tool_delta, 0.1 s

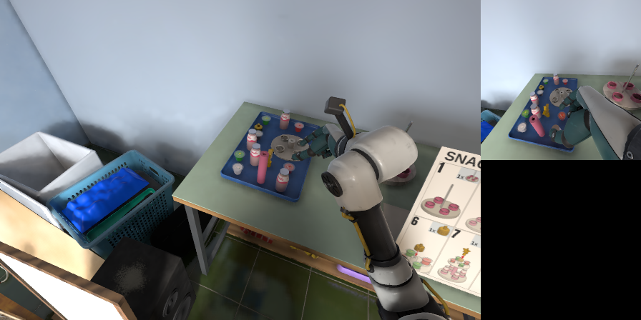R 160 381 423, -57 75 33, 49 0 87, 28, tips 15 17 124, 15 76 125, 6 43 75, -10 40 66, -21 39 59. Base. Head -14 37. Camera 575, 2 71 71, 100 -2 0

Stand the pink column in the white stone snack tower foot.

R500500507506502493501t500500500i500500500m500500500r500500500l500500500 E500500
